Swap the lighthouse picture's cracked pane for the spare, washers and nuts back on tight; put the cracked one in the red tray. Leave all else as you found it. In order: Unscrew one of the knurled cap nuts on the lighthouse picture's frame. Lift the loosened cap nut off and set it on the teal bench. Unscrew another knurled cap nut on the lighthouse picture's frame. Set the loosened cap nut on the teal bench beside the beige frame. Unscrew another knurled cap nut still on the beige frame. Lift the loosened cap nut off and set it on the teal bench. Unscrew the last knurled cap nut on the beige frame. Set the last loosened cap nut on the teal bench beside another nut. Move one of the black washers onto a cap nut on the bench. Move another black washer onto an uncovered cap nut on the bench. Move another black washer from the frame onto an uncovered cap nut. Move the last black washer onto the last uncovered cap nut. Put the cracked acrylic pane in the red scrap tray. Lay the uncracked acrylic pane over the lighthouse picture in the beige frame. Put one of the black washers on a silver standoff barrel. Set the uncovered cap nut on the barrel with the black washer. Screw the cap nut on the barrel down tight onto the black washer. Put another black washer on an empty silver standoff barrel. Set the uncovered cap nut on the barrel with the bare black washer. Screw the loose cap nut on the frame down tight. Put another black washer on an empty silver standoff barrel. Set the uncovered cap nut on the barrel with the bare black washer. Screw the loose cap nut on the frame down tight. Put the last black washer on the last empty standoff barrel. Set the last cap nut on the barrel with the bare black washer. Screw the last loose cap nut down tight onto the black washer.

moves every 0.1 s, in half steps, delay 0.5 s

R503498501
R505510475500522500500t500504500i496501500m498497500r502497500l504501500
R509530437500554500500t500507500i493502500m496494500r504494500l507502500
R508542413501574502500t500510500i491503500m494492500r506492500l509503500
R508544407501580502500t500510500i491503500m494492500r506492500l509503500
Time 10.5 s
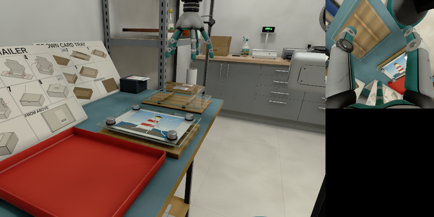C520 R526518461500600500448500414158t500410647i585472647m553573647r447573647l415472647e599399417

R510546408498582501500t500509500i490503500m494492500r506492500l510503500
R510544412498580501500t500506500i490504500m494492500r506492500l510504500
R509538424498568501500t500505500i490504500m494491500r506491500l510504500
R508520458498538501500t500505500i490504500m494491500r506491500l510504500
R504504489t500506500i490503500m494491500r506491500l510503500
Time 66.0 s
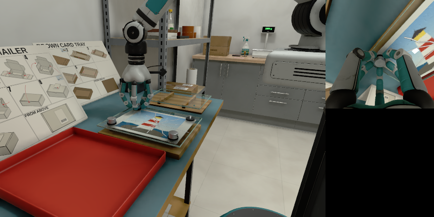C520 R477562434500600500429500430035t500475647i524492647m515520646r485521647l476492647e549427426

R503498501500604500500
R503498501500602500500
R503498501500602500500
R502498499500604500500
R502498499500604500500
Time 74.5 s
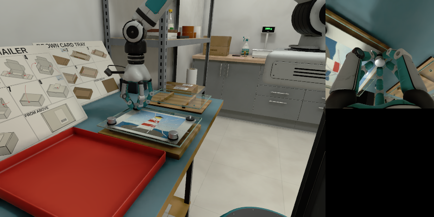C520 R477562434500600500580500560034t500475646i523492647m515520646r485520647l476492647e549427426

Rt500504498i492502496m496494496r505493495l508502496
Rt500508496i487504493m493490493r508489492l513504493
R503496501500480500500t500509495i486505492m492489493r509488492l514505492
R503496501500438500500r508489493
R502494499500408500500i487504493
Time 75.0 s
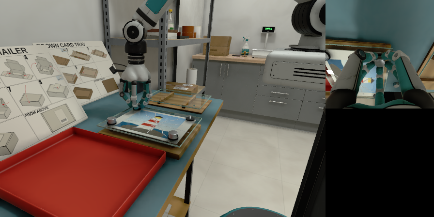C520 R477562434500600500597500525025t500480646i519494647m512517647r488516647l480494647e549426426

R503494501500398500500i487503493
R503494501500396500500l512505493
R503494501500396500500i486502493
R503494501500396500500
R503494501498396501500
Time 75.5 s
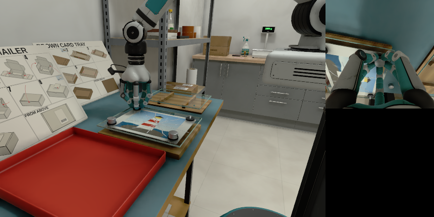C520 R477562434500600500589500546020t500482645i517495646m510515645r489514646l483494646e549427426

R503494501498396501500
R503494501500398500500
R503494501500398500500
R504494500500396500500
R503494501500396500500
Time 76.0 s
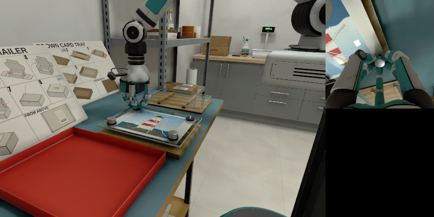C520 R477562434500600501512499599020t500482645i517495646m510515645r489514646l483494646e549427426

R503494501500396500500
R503494501500396500500
R503494501500396500500i486502492m494490494r509490493l512506493
R503494501500396500500
R503494501500396500500
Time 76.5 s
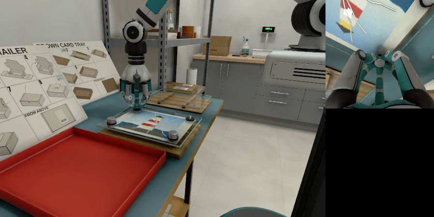C520 R477562434500600500424500565020t500482645i517495646m510515645r489514646l483494646e549426426

R503494501500396500500
R503494501500398500500
R503494501498398501500
R503494501498396501500
R503494501500396500500
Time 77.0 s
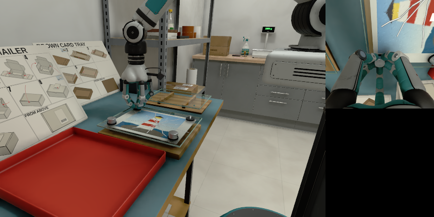C520 R477562434500600500404500473020t500482645i517495646m511515645r490514646l483494646e549427426

R503494501501396502500
R503494501501396502500
R501494502500396500500
R501494502500396500500
R503494501500396500500m492491494r507489493l513504493
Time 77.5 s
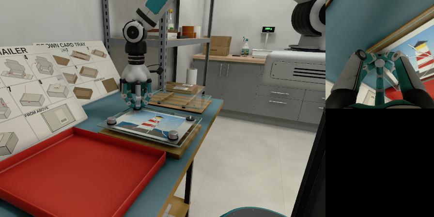C520 R477562434500600499469500405020t500482645i517494646m511514645r490515646l482495646e549427426

R503494501500400500500t500506497i488502494m493492495r506490494l511503494
R502494499500432500500t500503499i495501498m497496498r503496498l505502498
Rt500499500i500499500m501500500r501501500l500501500
Ri500499500r500501500l499501500
R503496501500506500500i500499499m501500499
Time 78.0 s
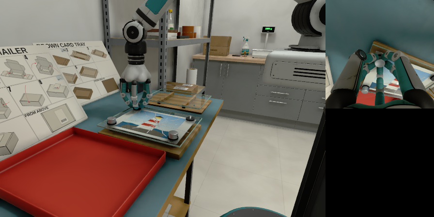C520 R477562434500600500562500421020t500482645i517494646m511515645r490515646l482495646e549427426

R503496501500538500500t500499499i500499499m500500499r500500499l499500499
R503496501500578500500t500498499i502499499m501501499r499502499l498499499
R503498501500598500500t500497500i503499500m501502500r498502499l497499500
R503498501500604500500t500498501i502500500m501502500r498502500
R503498501500604500500i502500500
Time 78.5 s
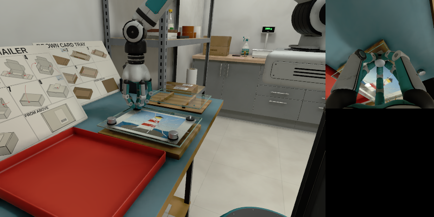C520 R477562434500600500592500460024t500480646i519494647m512516646r489516647l481494646e549426426

R503498501500604500500t500499501i502500501m501502501r499502501l498499501
R504498500500604500500t500498501r499502501
R504498500500604500500i502499501
R503498501500604500500r499501500l499499500
R503498501500604500500t500499500m501501500l499499500
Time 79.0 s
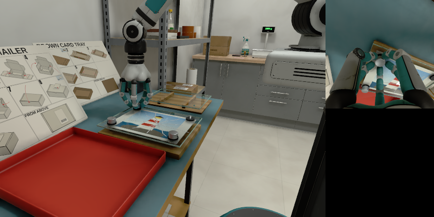C520 R477561434500600500546500411029t500478645i521493646m513518646r487518646l479494646e549426426

R503498501500602500500
R503498501500602500500t500499500
R503498501500604500500
R504498500500604500500
R504498500500604500500
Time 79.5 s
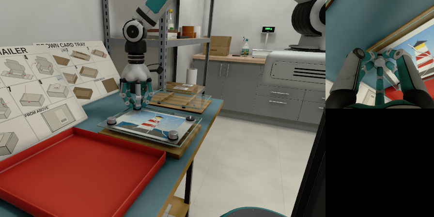C520 R477561434500600500451500413033t500476646i524492647m514520646r486520647l477493647e549426426

R503498501500604500500
R503498501500604500500
R502498499500604500500
R502496499500604500500
R503496501501604502500
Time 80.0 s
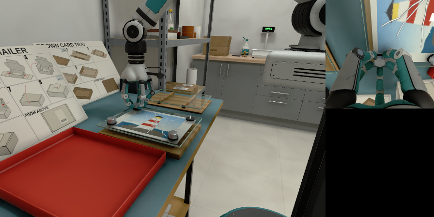C520 R477562434500600500400500492035t500475646i524492647m515520646r485521646l476492647e549426426

R503498501501604502500
R503498501500602500500
R503498501500602500500
R503498501500604500500
R502498499500604500500
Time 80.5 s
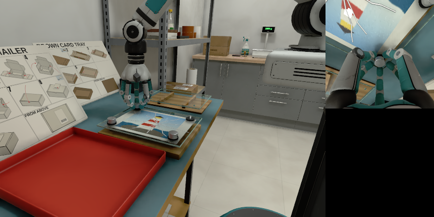C520 R477561434500600500439500579035t500475646i524492647m515520646r485521646l476492647e549426426

R503498501500604500500
R503498501500584500500t500503500i496501500m498498500r501498500l503501500
R503498501501542502500t500505500i495502500m497497500r502496500l505502500
Ri495502500m497496500
Rt500505500i495502500m497496500r503496500l505502500
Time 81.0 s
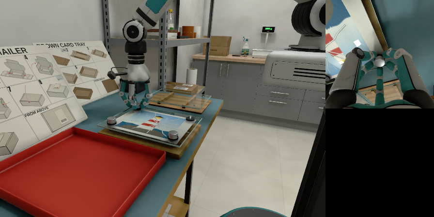C520 R477561434500600500532500595035t500475646i524492647m515520646r485521646l476492647e549426426

Rt500501500i497501499m499499499r501499499l502501499
Rt500504498i493502496m496495497r504495497l507502497
Rt500508496i488504493m493491494r507490494l512504494
R503496501500480500500t500509495i486505492m492489493r509489493l514504492
R503496501500438500500i487504493m493490494r508490494l512504493
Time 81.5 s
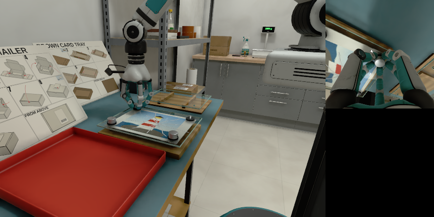C520 R477562434500600500579500562028t500479646i520493647m513518646r487518647l480494647e549426426

R503494501500408500500t500507496r507491494
R503494501500398500500t500506497i488504494m494491495l511504494
R503494501500396500500i489504494
R503494501498394501500m495492495r507492495
R503494501498394501500l510504494
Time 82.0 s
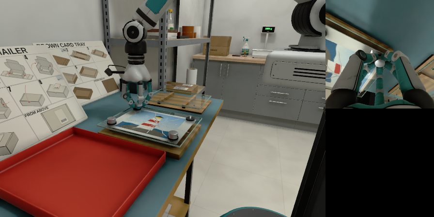C520 R477562434500600500575500567021t500482646i517495646m511515645r489515645l483494646e549426426

R503494501500396500500
R503494501500396500500
R503494501500396500500
R503494501500396500500
R503494501500396500500
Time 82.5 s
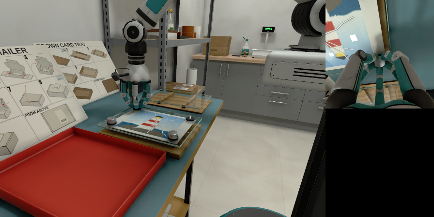C520 R477562434500600500490500600021t500482645i517495646m511515646r489515645l483494646e549426426

R503494501500396500500
R503494501500396500500
R503494501500396500500
R503494501500396500500
R503494501500396500500
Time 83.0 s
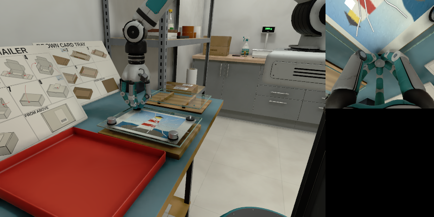C520 R477562434500600500412500547021t500482645i517495646m511515645r489515646l483494646e549426426

R503494501500396500500
R501494502500396500500
R501496502500396500500
R503494501500396500500
R502496499500396500500
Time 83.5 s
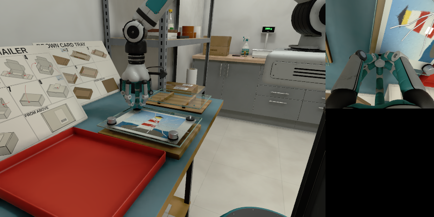C520 R477562434500600500412500452021t500482645i517495646m511515645r489515646l483494646e549426426

R502498499500396500500
R503496501500396500500
R503492501498396501500
R504492500498394501500
R504490500500402500500
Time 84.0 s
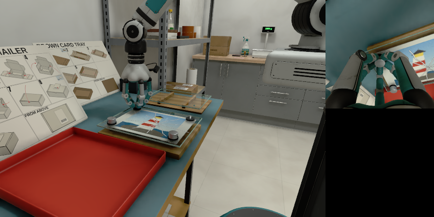C520 R477561434500600500492500400021t500482645i517494646m511515645r489515646l483495646e549426426

R503478501500440500500
R501464502
R503458501501498502500
R504462500
R502474499500500500500
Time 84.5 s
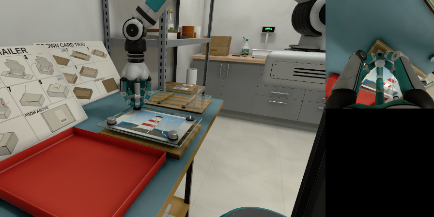C520 R477560434500600500579500439021t500482645i517494646m511515645r489515646l483495646e549426426

hold
R503498501t500505498m494492495r506491495l510502495
hold
hold
hold
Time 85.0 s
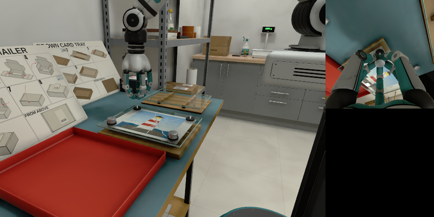C520 R477552434500600500592500462021t500482645i517494646m511515645r489515646l483495646e553421426

R487500524500542500500
R473504545500586500500
R467506554500602500500
R468506554500602500500
R470506553501602502500
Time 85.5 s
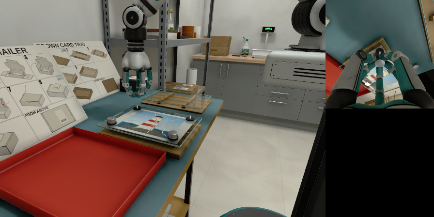C520 R477551434500600500592500462021t500482646i517494646m511515645r489515645l483494646e554421426

R473508549501602502500
R477514540501602502500
R483522529500602500500
R491530518500602500500
R496536511501602502500
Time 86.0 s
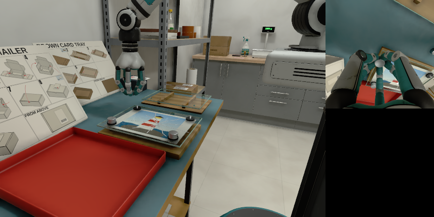C520 R470553445501600500545500411021t500482646i517494646m511515645r489515645l483494646e549427431

R500542504501602502500
R501542502501600502500
R503534501500590500500
R503526501500578500500
R504524500500574500500
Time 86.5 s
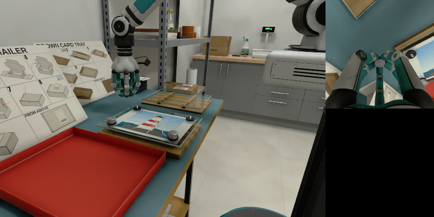C520 R464558454500600500452500412021t500482646i517494646m511515645r489515645l483494646e544435436

R503522501499570503500
R503518501499554503500
R503514501500538500500
R502508499500520500500
hold
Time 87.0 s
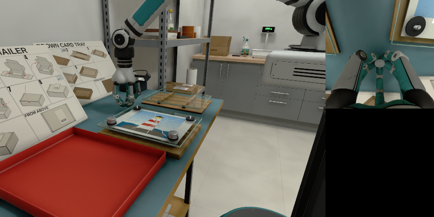C520 R464569455500600500402500481021t500482646i517494646m511515645r489515645l483494646e541441437

hold
hold
Rt500503499i495502498m497496498r503496498l505502498
R503496501500498500500t500499500i499500500m500499500r500499500l501500500
Ri501500500m500501500r500501500l499500500
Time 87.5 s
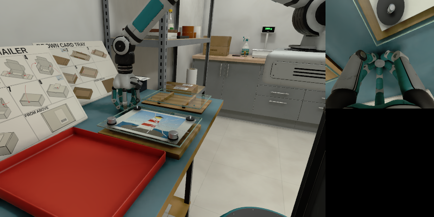C520 R464574455500600500403500525021t500482646i517494646m511515645r489515645l483494646e539444437

R503498501m500501500r500501500
Rt500499499i501500499m500501499r500501499l499500499
Rm501501499r499501499
Rt500495500i505498500m503504500r497504500l495498500
R503496501500502500500t500493501i508498500m505506501r496506501l493498500
R503488501500508500500m504505501
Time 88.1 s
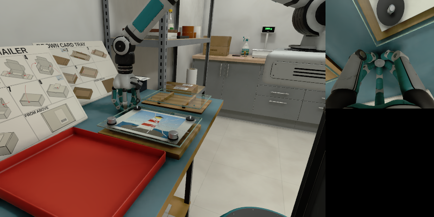C520 R464574455500600500403500524024t500480646i518494647m511516646r488516646l481494647e539444437

R503478501500520500500
R503466501500548500500
R502454499500574500500t500499500
R502438499500586500500
R503426496500588500500
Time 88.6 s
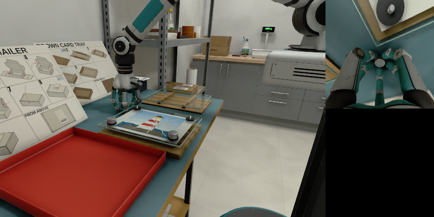C520 R464574455500600500403500526035t500474646i524492646m515521646r485521646l476492646e539444437

R503428479500590500500
R501442457500592500500
R498466429500590500500
R498488405500586500500
R498496396500584500500
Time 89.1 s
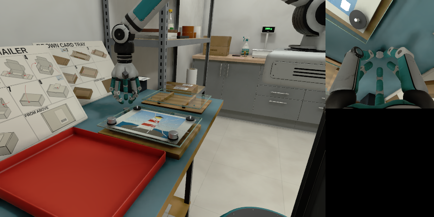C520 R464562455500600500434500575040t500472646i527491646m516522646r484523646l474492646e542438436

R500498395500584500500
R500498395498584501500
R499498394498584501500
R497496394498584501500
R497498394500584500500
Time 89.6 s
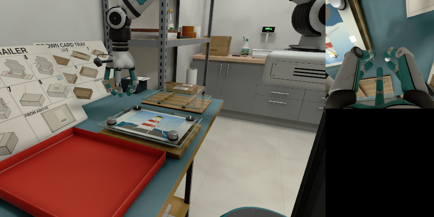C520 R463552437500600501512499599040t500472646i527491646m516523646r484523646l474492646e546430428

R500498424500562500500
R502498468
R503496496498506501500
hold
R503498501
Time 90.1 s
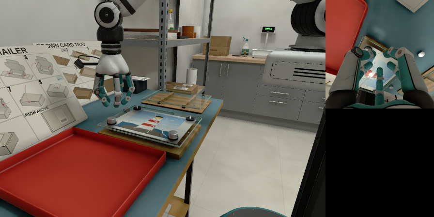C520 R462552407500600500579500561040t500472646i527491646m516523646r484523646l474492646e546430415

R503516501
R503542501
R503552501
R503542501i501500500l499499500
R503524501t500503500i498501500m498498500r502497500l502501500
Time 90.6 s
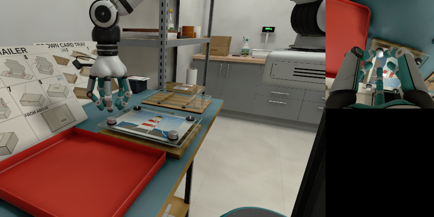C520 R461552400500600500590500544040t500472646i527491646m516523646r484523646l474492646e545431410

Rt500505500i496501500m498497500r503496500l503501500
Rm498497500
R503496501500498500500t500505500i496501500m498496500r503496500l504501500
Rt500505500i496501500m498496500r503496500
Rt500505500m497496500r503496500l504501500
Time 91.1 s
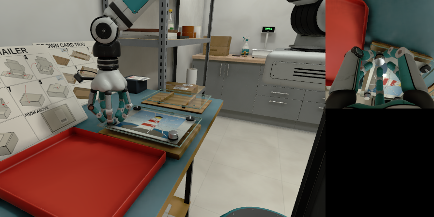C520 R461562400501600500590500544040t500472646i527491646m516522646r484523646l474491646e542436410

Rt500505500i496501500m497496500r503496500l504501500
Rt500499500i496501500m497496500r503496500
Rm499500500r500499500l504501501
Ri501500500r500500499l504501500
R502500499500490500500t500503499i498501499m498498499r502497498l501501499
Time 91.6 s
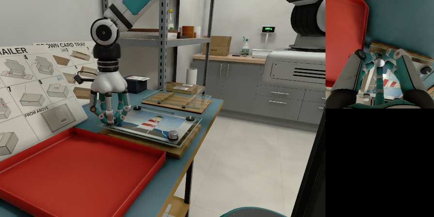C520 R461563400500600500589500545026t500480647i521493646m513518646r488517647l478493646e541437410

R502498499500452500500t500507497i492503496m494492496r506492496l506502496
R502498499500416500500t500509496i489504495m492489494r508489494l510503494
R502498499498400501500t500508496i488503494m493488493r509489493l510504494
R504496498498396501500t500509495i487503493m493487492r510489492l511506493
R504496498499396503500t500510495i486503492m492486491r511488491l512507492
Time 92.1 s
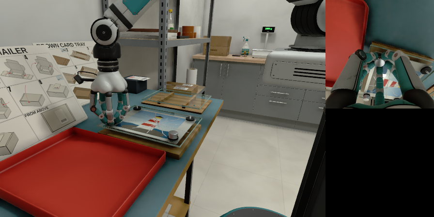C520 R461563400500600500589500546024t500479647i519493647m512516647r489515647l482494647e541437410

R504496498500396500500l512507493
R504496498500396500500r510487491l512506493
R504496500500396500500i486503492
R504496500498396501500
R504496500500396500500
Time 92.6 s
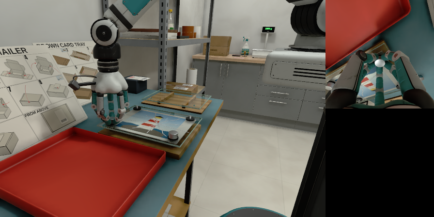C520 R461563400500600500527500596020t500482646i518495646m510515646r490513646l483494645e541437410

R505494502500398500500
R505496502499398498500
R505496502499396498500
R505496502500396500500
R506496504500396500500
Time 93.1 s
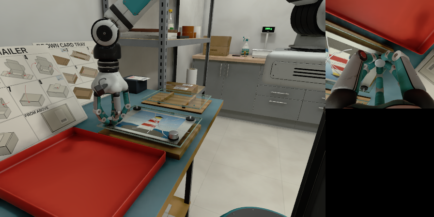C520 R461563400500600500435500576019t500482646i518495646m510515646r490513646l483494645e542437410

R506496504500396500500m492486491l511506493
R506496504500396500500
R504496503500396500500
R504496503502398499500
R504494503502398499500
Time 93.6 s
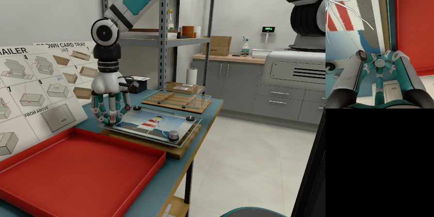C520 R461563400500600500401500488019t500482646i518495646m510515646r490513646l483494645e542437410

R504494503500396500500l511507494
R504496503500396500500
R502496504500396500500
R502494504500396500500
R502494504500396500500
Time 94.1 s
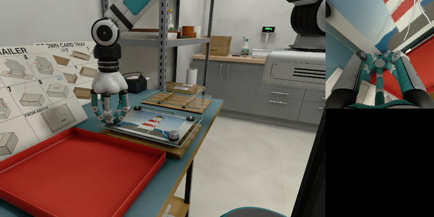C520 R461563400500600500455500411019t500482646i518495646m510515646r490513646l483494645e542437410

R501496502501396502500
R501494502501396502500
R500494500500398500500
R500496500500422500500t500505498i493502497m496492496r506493496l505503497
R500494500501462502500t500501500i499500500m499500500r500499500l501500500
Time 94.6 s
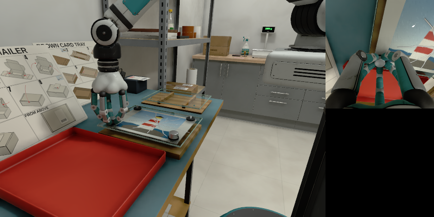C520 R461563400500600500549499413019t500482646i518494646m510515646r490513646l483494646e542437410

R500496500501492502500t500499500i501500500m500501500r499500500l499500500
Rr500500499l499500500
R503496501500526500500t500499499i500499499m500500499r500500499
R503496501500566500500t500498499i501499499m501500499r500500499l499500499
R503496501498594501500t500495500i504498499m503503499r497503499l495498500
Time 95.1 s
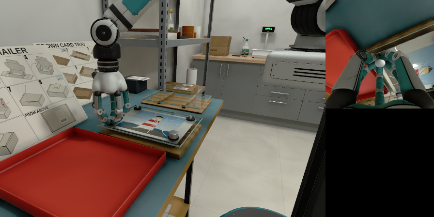C520 R461563400501600500598499479020t500482646i518495646m511516647r490514647l483494646e541437410

R503498501501604502500t500494500i506498500r495506499
R505498502500604500500t500496501
R504498500500602500500i502499501m501501501r498503501l497499501
R503498501500604500500
R503498501500604500500
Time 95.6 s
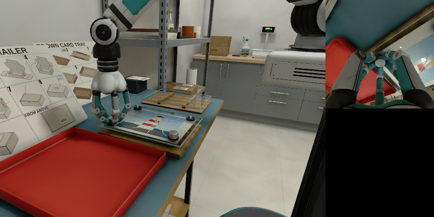C520 R461562400500600500586500449025t500479646i520493646m512518646r489516647l482494646e541437410

R503498501500602500500
R504496500500602500500
R504496500500604500500
R503498501500604500500
R503498501500602500500
